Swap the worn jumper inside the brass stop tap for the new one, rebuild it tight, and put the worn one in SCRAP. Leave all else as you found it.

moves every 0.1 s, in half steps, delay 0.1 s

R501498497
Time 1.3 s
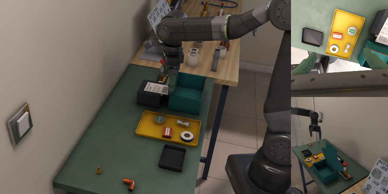C536 R532663499500600500489500599110e600569447

R501494497
R502480499e500482500
R502466499e500464500
R502460499e498458501
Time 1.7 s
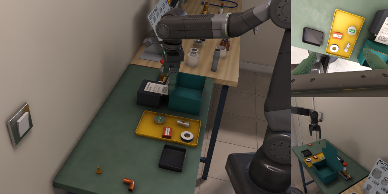C536 R532660499500600500489500599110e600568447

R501470497e498466501
R501484497e498482501
hold
hold
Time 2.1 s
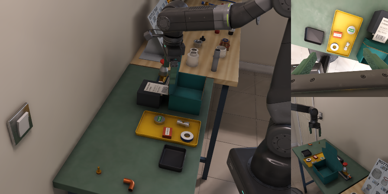C536 R532655499500600500489500599110e600561447

R502498499
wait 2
B497495504
B492485512
B486472521
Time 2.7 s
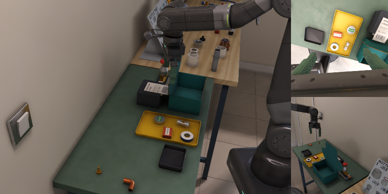C536 R532655499500600500489500599110e600561448

B481461529
B478452536
B475447540
B474445542
